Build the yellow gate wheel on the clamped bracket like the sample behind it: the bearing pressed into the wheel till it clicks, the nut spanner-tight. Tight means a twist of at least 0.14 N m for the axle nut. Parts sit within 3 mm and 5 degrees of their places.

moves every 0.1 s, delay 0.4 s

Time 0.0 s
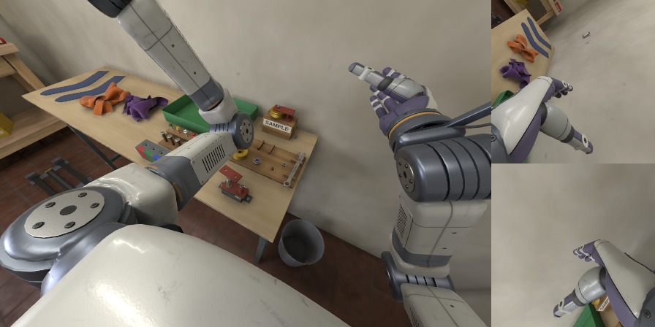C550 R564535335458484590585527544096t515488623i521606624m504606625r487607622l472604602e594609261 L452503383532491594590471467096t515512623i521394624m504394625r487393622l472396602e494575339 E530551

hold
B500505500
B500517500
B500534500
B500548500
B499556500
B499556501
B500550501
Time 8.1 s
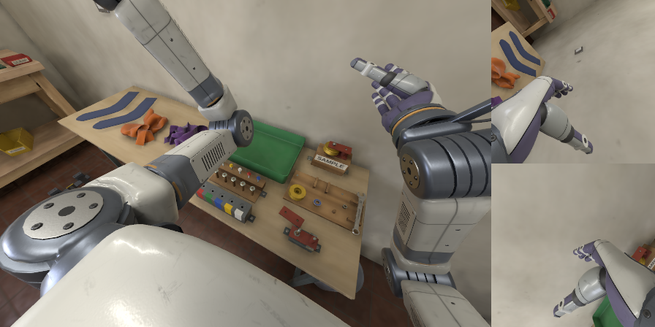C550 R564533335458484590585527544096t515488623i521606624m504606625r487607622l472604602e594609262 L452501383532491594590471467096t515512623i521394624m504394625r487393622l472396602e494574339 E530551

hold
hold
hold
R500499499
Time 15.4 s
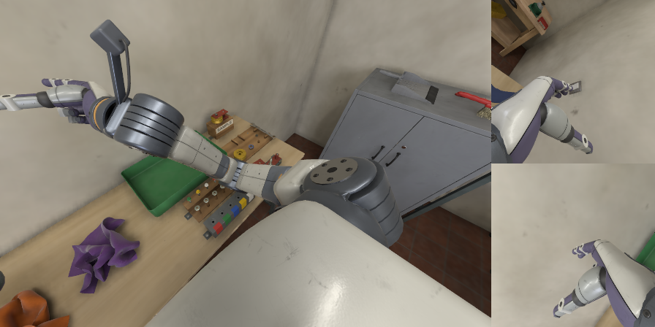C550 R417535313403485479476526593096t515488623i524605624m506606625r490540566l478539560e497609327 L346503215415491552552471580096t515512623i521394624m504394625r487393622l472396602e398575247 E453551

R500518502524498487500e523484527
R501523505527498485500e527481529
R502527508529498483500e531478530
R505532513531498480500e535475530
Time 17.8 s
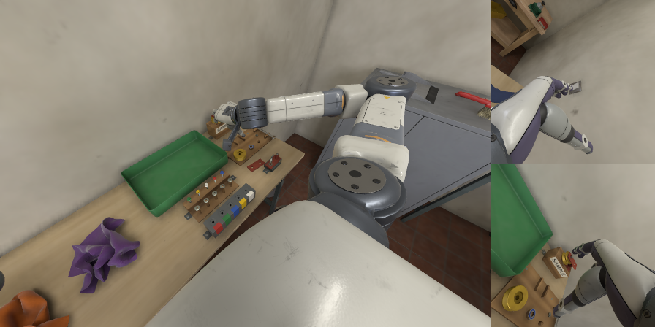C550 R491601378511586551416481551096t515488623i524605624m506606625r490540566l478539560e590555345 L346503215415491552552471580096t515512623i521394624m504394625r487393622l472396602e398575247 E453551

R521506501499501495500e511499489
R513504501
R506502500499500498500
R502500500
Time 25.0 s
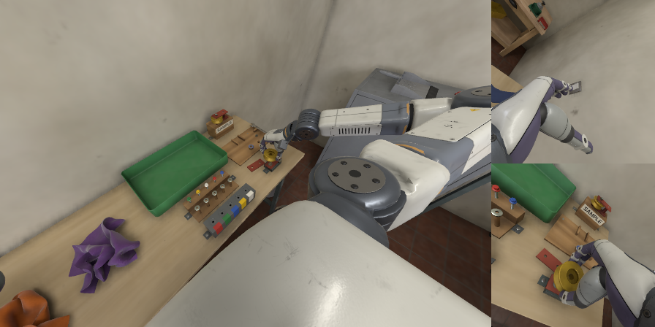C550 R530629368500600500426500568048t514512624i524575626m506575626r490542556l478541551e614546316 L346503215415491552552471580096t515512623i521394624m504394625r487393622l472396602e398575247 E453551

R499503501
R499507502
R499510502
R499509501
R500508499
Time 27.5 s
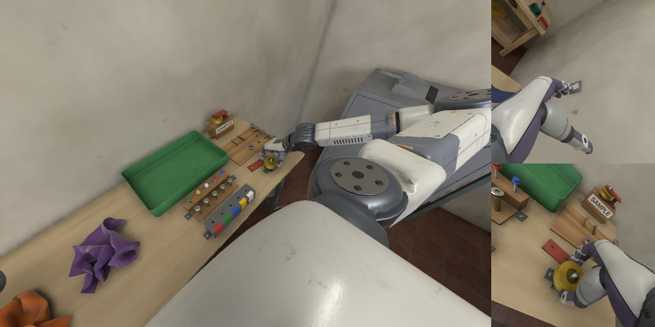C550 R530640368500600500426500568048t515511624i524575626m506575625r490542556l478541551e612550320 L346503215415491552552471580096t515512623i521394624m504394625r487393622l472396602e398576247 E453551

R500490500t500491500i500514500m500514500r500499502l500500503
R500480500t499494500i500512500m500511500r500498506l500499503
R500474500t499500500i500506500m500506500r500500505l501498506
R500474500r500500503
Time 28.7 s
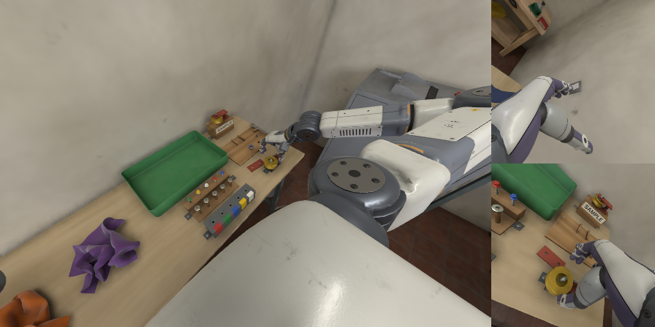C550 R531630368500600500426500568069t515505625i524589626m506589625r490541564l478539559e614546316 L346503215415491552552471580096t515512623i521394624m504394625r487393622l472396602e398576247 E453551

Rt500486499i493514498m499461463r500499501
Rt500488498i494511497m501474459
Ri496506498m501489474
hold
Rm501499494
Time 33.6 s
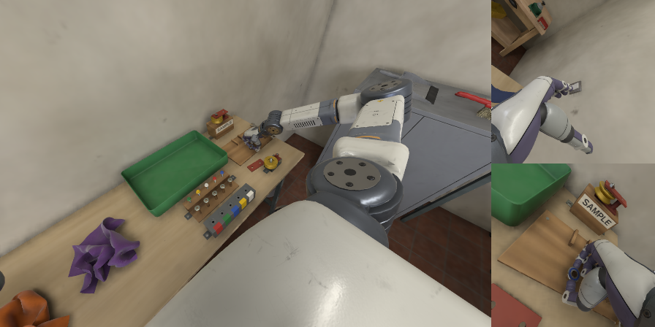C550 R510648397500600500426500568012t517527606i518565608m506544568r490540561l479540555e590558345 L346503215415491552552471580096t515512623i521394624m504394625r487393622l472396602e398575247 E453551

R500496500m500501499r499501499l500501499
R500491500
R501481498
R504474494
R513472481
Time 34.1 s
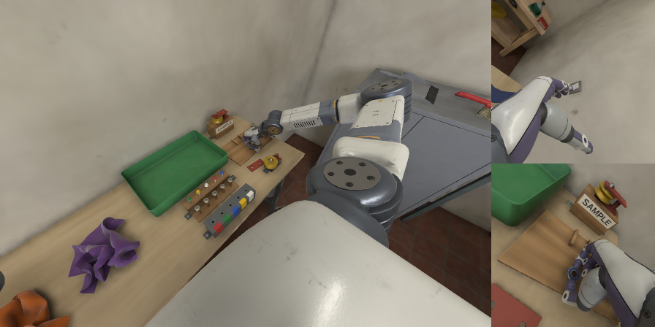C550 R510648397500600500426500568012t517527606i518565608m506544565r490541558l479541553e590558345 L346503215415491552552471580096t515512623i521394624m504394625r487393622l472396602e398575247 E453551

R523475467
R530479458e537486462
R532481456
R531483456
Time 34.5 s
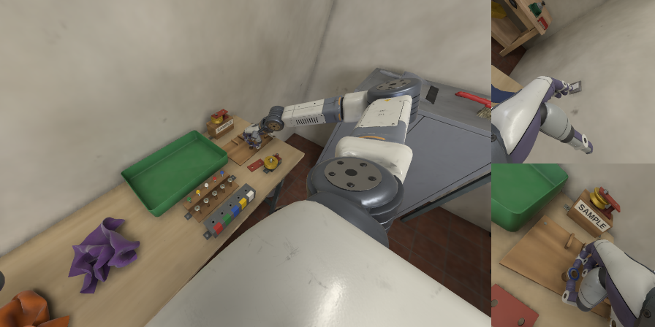C550 R511641395500600500426500568012t517527606i518565608m506545564r490542557l478541552e593556343 L346503215415491552552471580096t515512623i521394624m504394625r487393622l472396602e398575246 E453551

R530487459
R522502469
R514517480
R506518491
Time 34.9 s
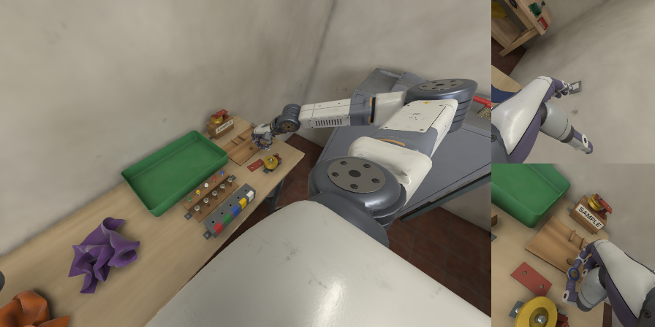C550 R521632381500600500427500568012t517527606i518565608m506545564r490542557l478541552e606551329 L346503215415491552552471580096t515512623i521394624m504394625r487393622l472396602e398575247 E453551

hold
hold
hold
R500503500
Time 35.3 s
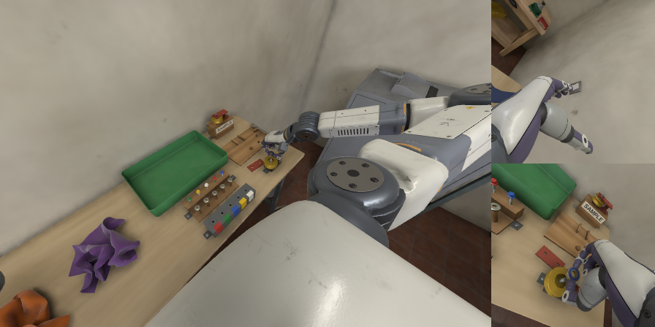C550 R531632368500600500426500568012t517527606i518565608m506545564r490542557l478541552e613546318 L346503215415491552552471580096t515512623i521394624m504394625r487393622l472396602e398575247 E453551

R500508501
R500510501t500502499i501495497r500501500
R499510500
R500509500
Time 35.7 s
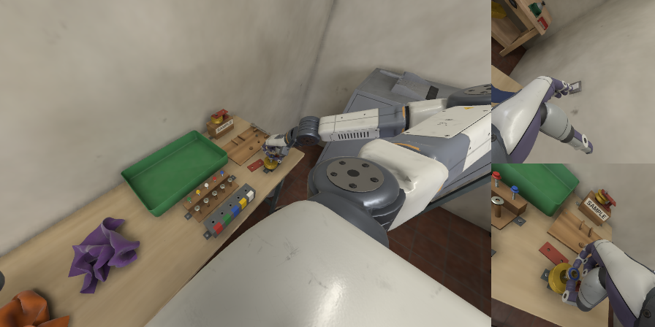C550 R531634367500600500426500568012t517527606i518565608m506545564r490542557l478541552e613546317 L346503215415491552552471580096t515512623i521394624m504394625r487393622l472396602e398575247 E453551

R500508500
R500505500
hold
hold
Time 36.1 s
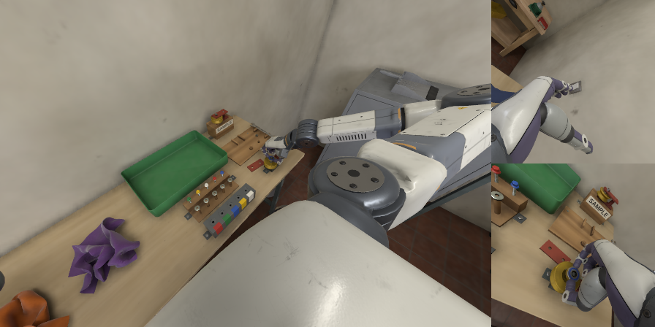C550 R531637367500600500426500568012t517527607i518565608m506545564r490542557l478541552e612547319 L346503215415491552552471580096t515512623i521394624m504394625r487393622l472396602e398575246 E453551

Rt500501500i500496499
Ri500499500
Rt500499500i500501500
Rt500497500i500503500
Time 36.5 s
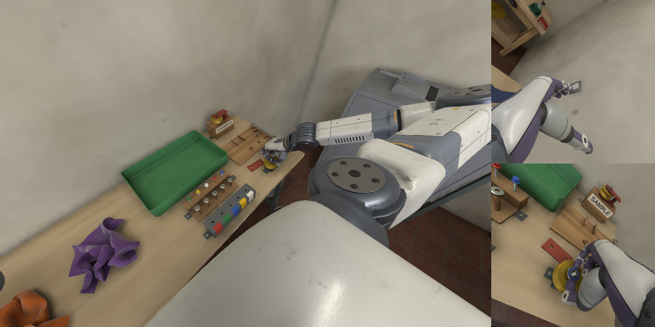C550 R531640368500600500426500568013t518527607i518565607m506545564r490542557l478541552e612548320 L346503215415491552552471580096t515512623i521394624m504394625r487393622l472396602e398575247 E453551

Rt500495501i500504500
Rt500496500
hold
Rt499499500i500502500
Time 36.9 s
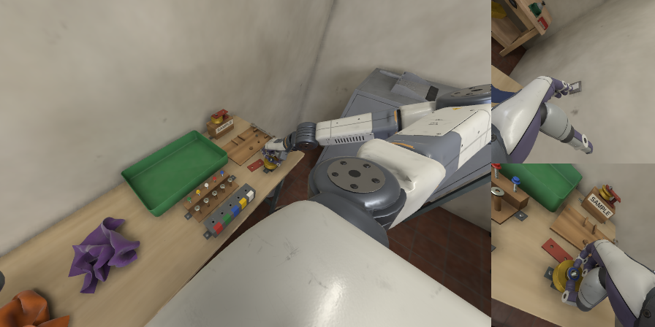C550 R531639368500600500426500568013t518527607i518566608m506545564r490542557l478541552e612548320 L346503215415491552552471580096t515512623i521394624m504394625r487393622l472396602e398575247 E453551

Rt499499500
hold
hold
hold
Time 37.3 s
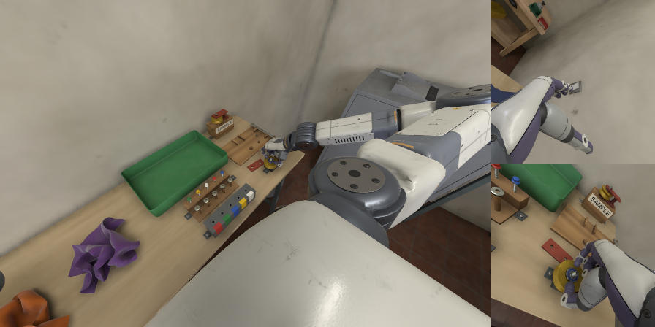C550 R531639368500600500426500568020t518522607i518569607m506545564r490542557l478541552e612548320 L346503215415491552552471580096t515512623i521394624m504394625r487393622l472396602e398575247 E453551

Ri499500500
R500497501
R500494502t501506500i500495501m500499510r500498509l501498508
R500494502t500508500i500498500
Rt500503499i500497499m500500506r500499505l500499504
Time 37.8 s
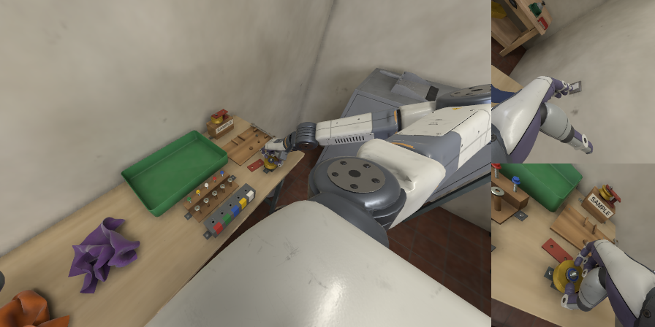C550 R531640368500600500426500568021t517522607i518571607m506545564r490542557l478541552e612548320 L346503215415491552552471580096t515512623i521394624m504394625r487393622l472396602e398575247 E453551

Rt500507500i500495500m500500502r500500501l500500501
Ri500496501
Rt500501500i500496501r500500501
Rt500500499i500496500
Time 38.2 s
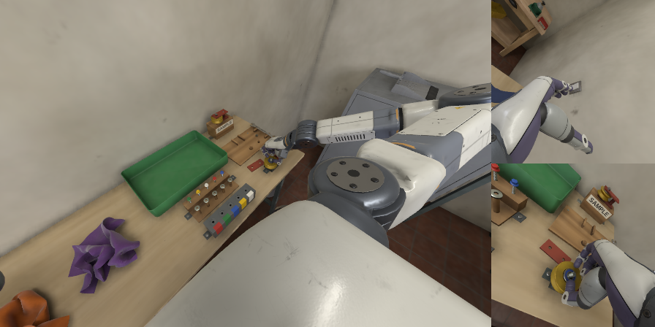C550 R531638368500600500426500568013t517527607i517568607m506543573r490540565l479539559e612547319 L346503215415491552552471580096t515512623i521394624m504394625r487393622l472396602e398575247 E453551

Rt500501500
Rt500503500
Rt501500499i501497499r500500499
Rt500501500i500499500r500499500
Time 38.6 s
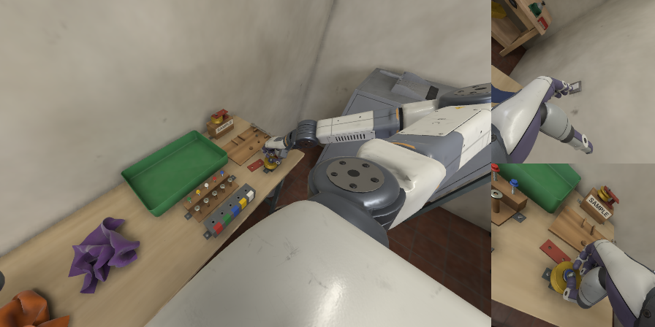C550 R531638368500600500426500568007t517531607i518563608m506543574r490540566l479539559e612547319 L346503215415491552552471580096t515512623i521394624m504394625r487393622l472396602e398575247 E453551

Rt500501499i500498499m500500499r500500499
Rt500501500i500501500m500501500r500500501
hold
Rm500500501
hold
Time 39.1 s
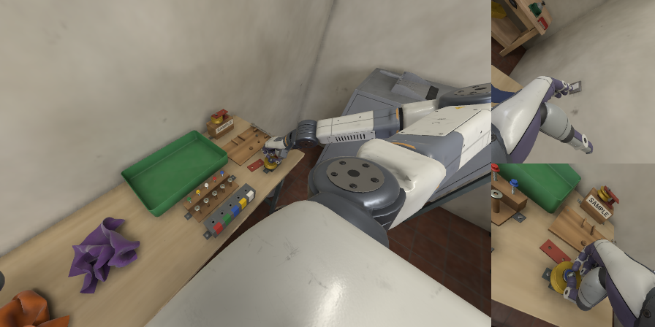C550 R531638368500600500426500568003t517533606i518559608m506543574r490540566l479539559e612547319 L346503215415491552552471580096t515512623i521394624m504394625r487393622l472396602e398575247 E453551

hold
R500503500
R500506500
R500508500e500507501
R500509500e501505501
R501511499t500500501e500504502
R501513499t500500501r500500499e497504505
R501516500t501502500i500498500m500500498r500500498l500500499e497507505
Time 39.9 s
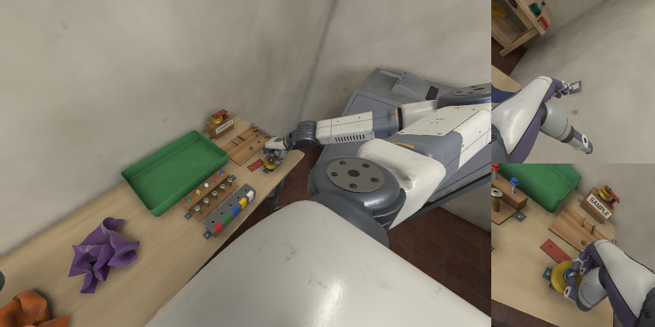C550 R531639368500600500426500568003t518534606i518560608m506543574r490540567l479539559e612548320 L346503215415491552552471580096t515512623i521394624m504394625r487393622l472396602e398575247 E453551

R501519500t501503500m500500497r500500497l500500497
Ri500497501m500500497r500500497
Rm500500497r500500497l501501498
Rm500500497r500500497l501501498
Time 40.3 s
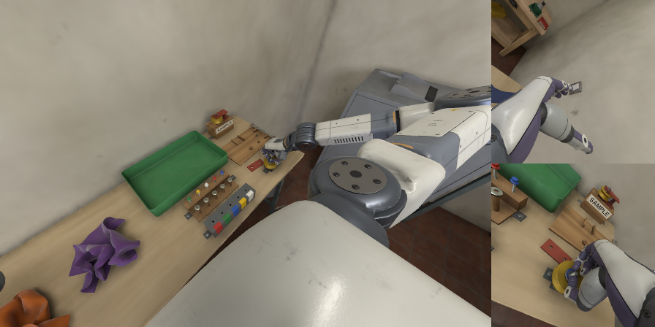C550 R531640369499600501426499568002t517534604i519560606m506543574r490540566l479539559e612549321 L346503215415491552552471580096t515512623i521394624m504394625r487393622l472396602e398576248 E453551

hold
Rm500500497r500500497l500500498
hold
Rm500500497r500501498l500500498
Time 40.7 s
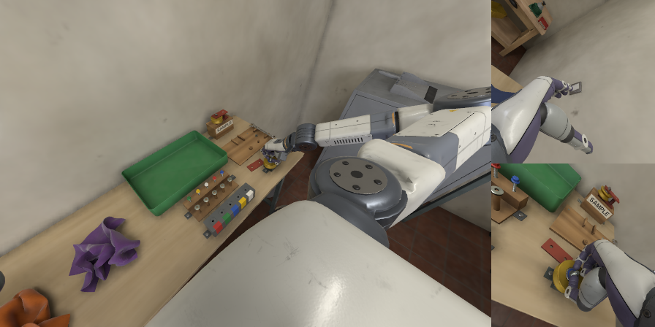C550 R531640369499600501426498568002t517535603i518561604m507544571r490540563l479540556e612550321 L346503215415491552552471580096t515512623i521394624m504394625r487393622l472396602e398576248 E453551

R500511501
R500501501
R500492501t501500503i500499502m500501500l500501500
R500484501t500493505i499507502m500500503r500500502l500500502
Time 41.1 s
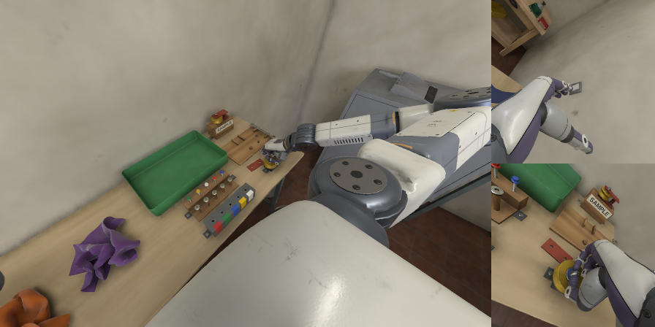C550 R531640369499600501427498568002t516535603i518561604m507544567r490540559l479540554e612550321 L346503215415491552552471580096t515512623i521394624m504394625r487393622l472396602e398575248 E453551

R500482500t499486502i498516501m500500506r500499504l501499505
R501489499t499485501i498516501m500500506l500499503
R500497499t498489499m500500506
Rt499494499r500500502l500500502
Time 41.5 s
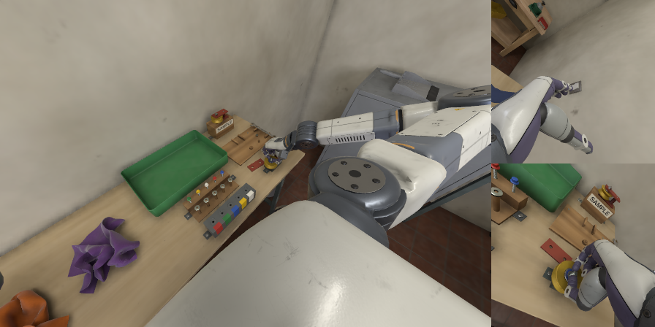C550 R531638368500600500427500568002t517534606i518559606m507544566r490541559l478541553e612548319 L346503215415491552552471580096t515512623i521394624m504394625r487393622l472396602e398575246 E453551

Rr500500502
Rt501499500r500500502
Rr500500502l500500501
R489499501500502500500
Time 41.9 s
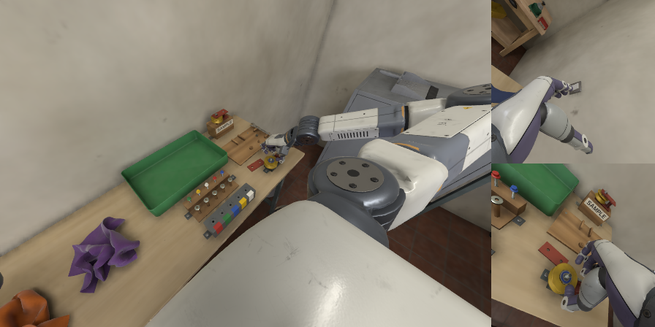C550 R531634368500600500426500568027t515518607i516577608m507544573r490540562l478540556e613546318 L346503215415491552552471580096t515512623i521394624m504394625r487393622l472396602e398575247 E453551

R469496504500508500500
R457499505500511500500l501499501
R459508506501511500500
R472520503500508500500
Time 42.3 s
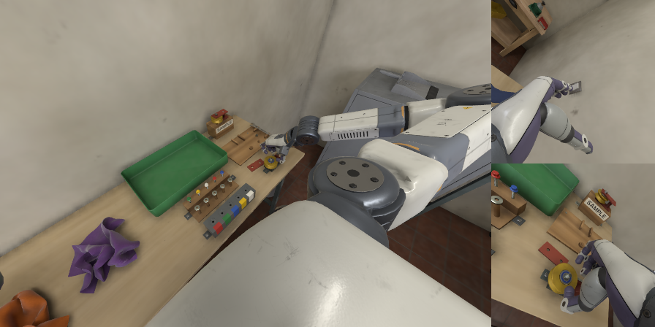C550 R531634368500600500427500568029t516516607i516577608m507544575r490540565l478540559e613546318 L346503215415491552552471580096t515512623i521394624m504394625r487393622l472396602e398575247 E453551

R486529501
R497527500
hold
R501504500
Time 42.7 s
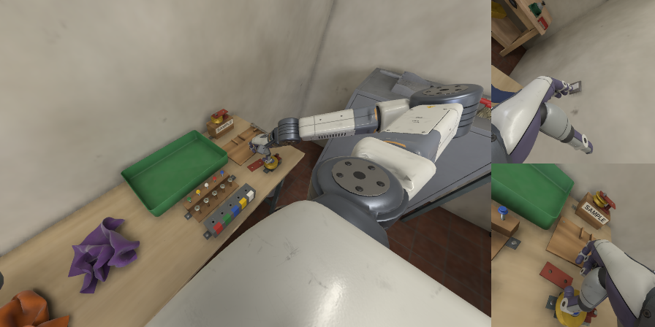C550 R516636370500600500436500577029t516516607i516577608m507544575r490540566l479539560e607552329 L346503215415491552552471580096t515512623i521394624m504394625r487393622l472396602e398575246 E453551

hold
hold
R500510500
R500519501
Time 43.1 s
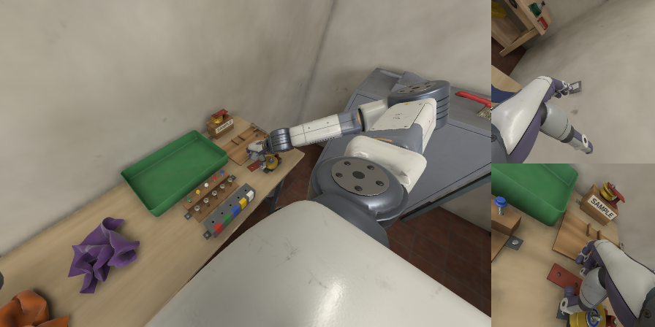C550 R514644370500600500438500578029t516516607i516577608m507544575r490540566l479539560e600555336 L346503215415491552552471580096t515512623i521394624m504394625r487393622l472396602e398575246 E453551

R500521500
R501516500t500506500i500495500
R500510500
Ri501495500
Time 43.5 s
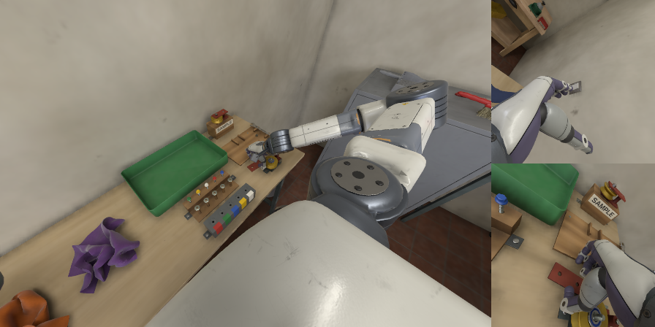C550 R514646370500600500438500578029t516516607i516577608m507544575r490540566l479539560e600555336 L346503215415491552552471580096t515512623i521394624m504394625r487393622l472396602e398575247 E453551

R500502500i501495500
Rt500497499i501495500
Ri500498500
Rt500501499i500498499m500500499l500500499
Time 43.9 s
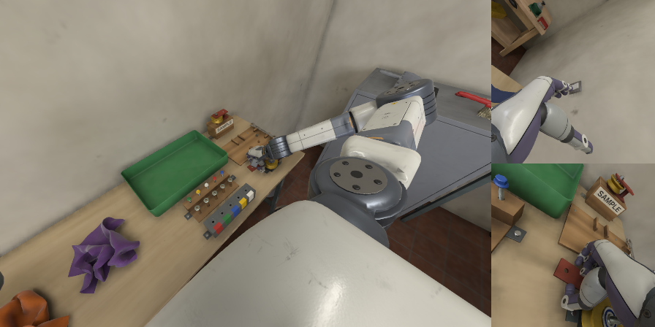C550 R514652370500600500438500578022t516521607i517573608m507544575r490540566l479539560e597556339 L346503215415491552552471580096t515512623i521394624m504394625r487393622l472396602e398575247 E453551

Rt500504499i500498499m500500497r500501498l500500498
Ri500497499r500500497l500500497
Rt500503500i500496500m500500497r500500497
Ri501495499m500500497r500500497l500501498
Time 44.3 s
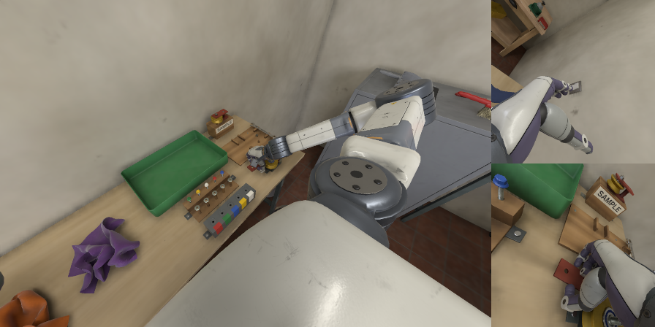C550 R514652370500600500438500578022t516519606i517569607m507544575r490540566l479539560e597556339 L346503215415491552552471580096t515512623i521394624m504394625r487393622l472396602e398575247 E453551

Rt500504499i501494499m500500497l500501498
Rm500500497r500501498
Rt500505498i501493498m500500497r500501498l500501498
R500499500
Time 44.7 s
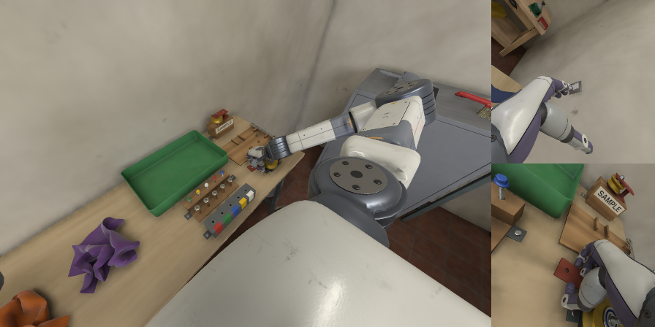C550 R514652370500600500438500578019t516522606i517569607m507544571r490540563l479539557e597556340 L346503215415491552552471580096t515512623i521394624m504394625r487393622l472396602e398575247 E453551

R500495500t500506498i501491497m500501498r499501498l500501498
R498488502t500508497i501490496m500501498r499501498
R496480504i502489496r500501498l500501498
R495470505
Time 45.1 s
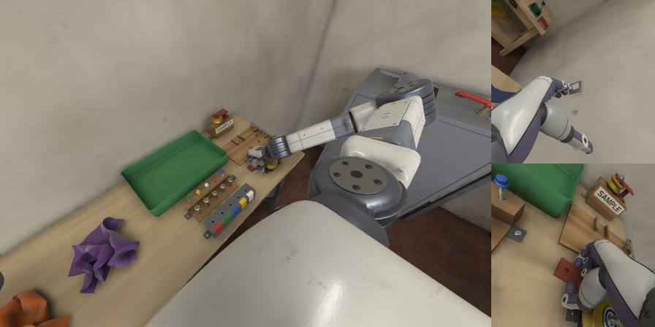C550 R514652370500600500438500578019t517523607i517569607m507544567r490541560l478540554e597556339 L346503215415491552552471580096t515512623i521394624m504394625r487393622l472396602e398575247 E453551

R497460503t500509497m500500498r500501498
R509460501500498500500e522495476
R527469499500494500500e530493463
R544484498500490500500
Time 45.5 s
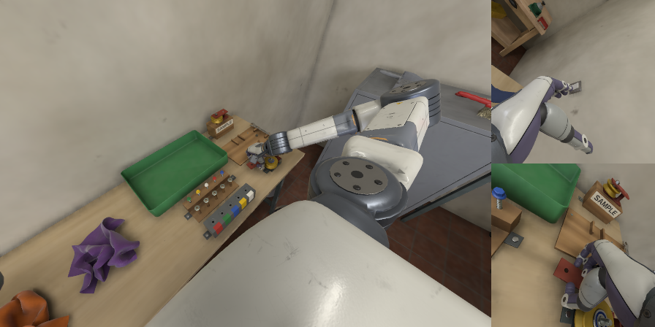C550 R513646371500600500438500578019t517523607i517569608m507545565r490542558l478542552e598555338 L346503215415491552552471580096t515512623i521394624m504394625r487393622l472396602e398575246 E453551

R553496498500488500500
R546502499500489500500
R525501500
hold
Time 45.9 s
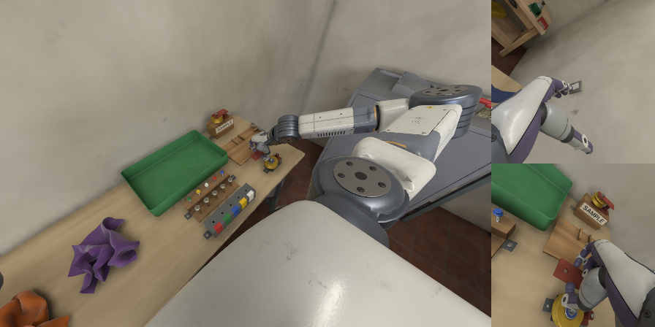C550 R520633371500600500434500575019t517523607i517569608m507545563r490543556l478542551e606553329 L346503215415491552552471580096t515512623i521394624m504394625r487393622l472396602e398575246 E453551

hold
hold
R500502500
R500503500
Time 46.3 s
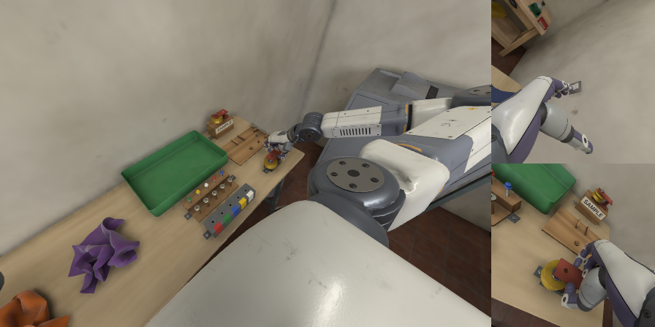C550 R534633371500600500426500567019t517523607i517569608m507545563r490543556l478542551e614546316 L346503215415491552552471580096t515512623i521394624m504394625r487393622l472396602e398575247 E453551

R499503500
R499503500
R499504500
R500506500
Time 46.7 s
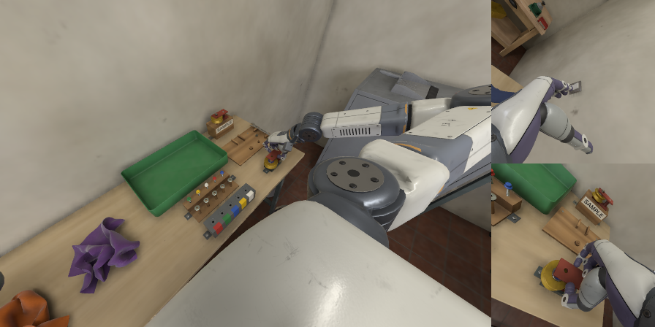C550 R534633371500600500426500567019t517523607i517569608m507545563r490543556l478542551e614546316 L346503215415491552552471580096t515512623i521394624m504394625r487393622l472396602e398575247 E453551

hold
hold
hold
R500502500
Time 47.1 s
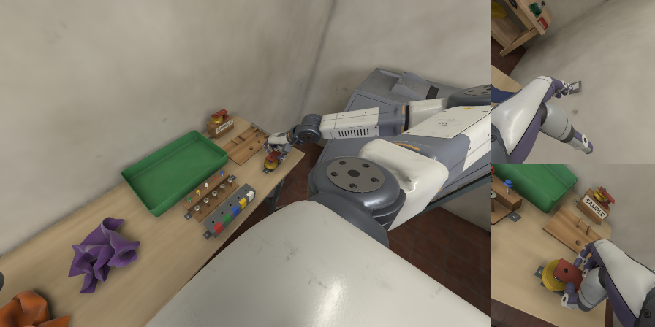C550 R533635371500600500426500567019t517523607i517569608m507545563r490543556l478542551e613546317 L346503215415491552552471580096t515512623i521394624m504394625r487393622l472396602e398575247 E453551

R500505500
R500507500
R500507500
hold
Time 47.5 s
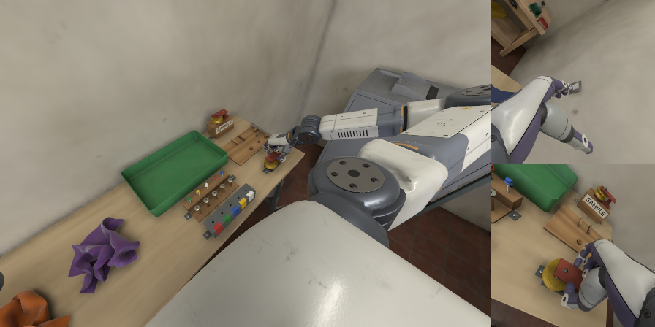C550 R534636371500600500426500567019t517523607i517569608m507545563r490543556l478542551e613547318 L346503215415491552552471580096t515512623i521394624m504394625r487393622l472396602e398575247 E453551

hold
hold
hold
hold
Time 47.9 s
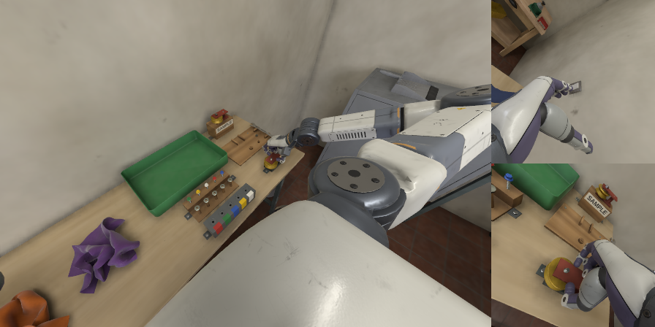C550 R533638371500600500426500567019t517523607i517569608m507545563r490543556l478542551e612547319 L346503215415491552552471580096t515512623i521394624m504394625r487393622l472396602e398575247 E453551

Rt500505498i501494498
Rt501500500i500499500
Rt500498500i500502500
R500498500t499495500i499504500
R500487500t498495500i499505500
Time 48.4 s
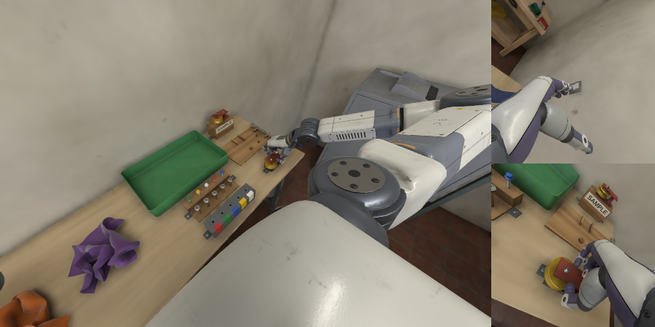C550 R534638371500600500426500567019t517523607i517569608m507545563r490543556l478542551e612548319 L346503215415491552552471580096t515512623i521394624m504394625r487393622l472396602e398575247 E453551

R499477503t499498500i499505500m500499502r500499502l500499501e505495491
R495478516501502500500i500503500m500499506l500498504
R490489532500504500500t501506499i500494499m500499511r500498509l501498508
R486502545500505500500t501506499i500495499
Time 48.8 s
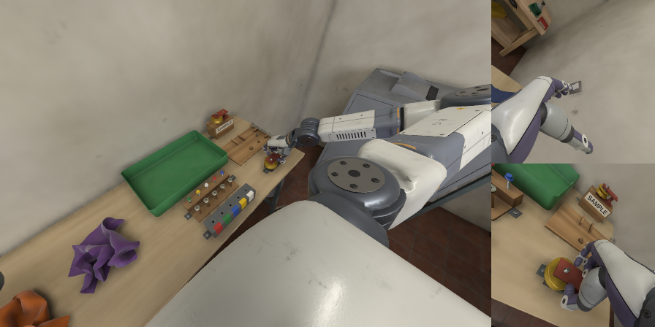C550 R533638371500600499426500567024t516519607i517572608m507545563r490543556l478542551e612547319 L346503215415491552552471580096t515512623i521394624m504394625r487393622l472396602e398575247 E453551

R484511551500506500500i501495499
R484515552500506500500i501496500l500500501
R485514551500506500500
R485514551501506500500t501502500
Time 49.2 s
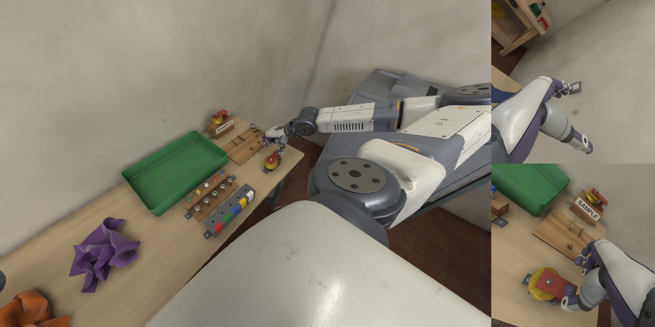C550 R531631379500600500428500569021t516521607i517571608m507543572r490541563l478539558e612548320 L346503215415491552552471580096t515512623i521394624m504394625r487393622l472396602e398576247 E453551

R484514552501506500500t501503500
R484515552501506500500t500499500i500499500
R486514548501506500500t500502499i500496499m500500499r500500499l501500499
R491509531t500501500i500499500m499500500r500500501l501500500
